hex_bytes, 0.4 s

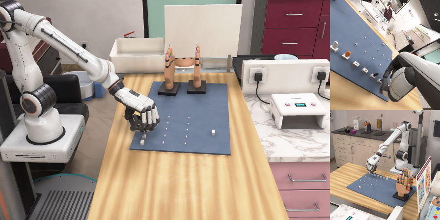R -99 785 1181, 7 97 -23, 97 -12 -19, 0, tips 24 55 155, 26 76 157, 9 61 105, -14 57 93, -30 55 84. Base. Camera 823, -1 50 87, 100 2 0

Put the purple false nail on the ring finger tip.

7FA8246F6800800800FFF80A8617B68197897AD8027F17BC7FC8057D58068017CE800800800
